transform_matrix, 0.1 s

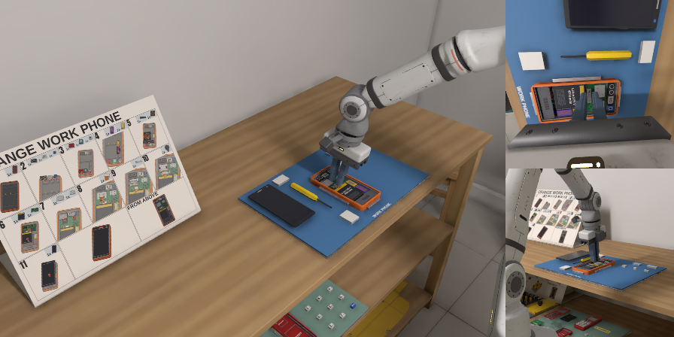R 591 -31 42, 13 -1 -99, 96 -24 13, 10. Camera 306 948 775, 39 -72 -58, -88 -47 0
matrix: 0.238 0.962 0.131 0.591 0.971 -0.239 -0.010 -0.031 0.021 0.130 -0.991 0.042; gripper: 0.010

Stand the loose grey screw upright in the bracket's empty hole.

matrix: -0.046 0.993 0.106 0.588 0.999 0.044 0.020 -0.034 0.015 0.107 -0.994 0.043
